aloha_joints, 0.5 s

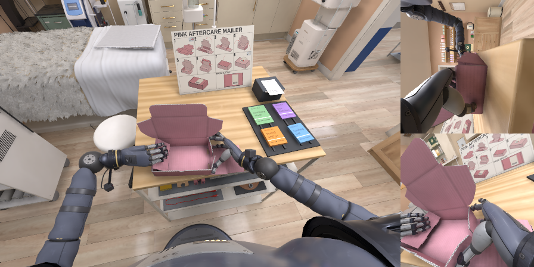R joints -4 45 -34 115 36 -14 68, 432 -87 918, 12 88 -45, 99 -11 4, 96, tips 12 -37 105, 19 109 122, 4 153 102, -13 131 104, -25 84 108. L joints 1 23 -7 101 96 -72 -129, 455 107 920, 60 -59 -54, 49 81 -33, 44, tips 15 -17 125, 21 -78 126, 4 -75 125, -12 -75 122, -28 -77 109. Torso joints 780. Base. Head -8 54. Camera 122 -10 1481, 58 -8 -81, -14 -99 0
[0.014, 0.406, -0.118, 1.765, 1.675, -1.249, -2.245, 0.46, 0.015, -0.017, 0.125, 0.021, -0.078, 0.126, 0.004, -0.075, 0.125, -0.012, -0.075, 0.122, -0.028, -0.077, 0.109, -0.069, 0.785, -0.598, 2.016, 0.637, -0.236, 1.182, 1.00, 0.012, -0.037, 0.105, 0.019, 0.109, 0.122, 0.004, 0.153, 0.102, -0.013, 0.131, 0.104, -0.025, 0.084, 0.108, 0.780, 0.000, 0.000, 0.000, -0.141, 0.944]

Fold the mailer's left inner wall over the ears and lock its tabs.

[-0.009, 0.415, -0.121, 1.821, 1.592, -1.187, -2.182, 0.40, 0.015, -0.019, 0.125, 0.021, -0.077, 0.126, 0.004, -0.065, 0.126, -0.012, -0.064, 0.122, -0.028, -0.066, 0.109, -0.070, 0.782, -0.600, 2.013, 0.638, -0.246, 1.185, 1.00, 0.013, -0.037, 0.106, 0.022, 0.112, 0.122, 0.004, 0.153, 0.102, -0.012, 0.131, 0.104, -0.025, 0.083, 0.109, 0.779, 0.000, 0.000, 0.000, -0.141, 0.944]
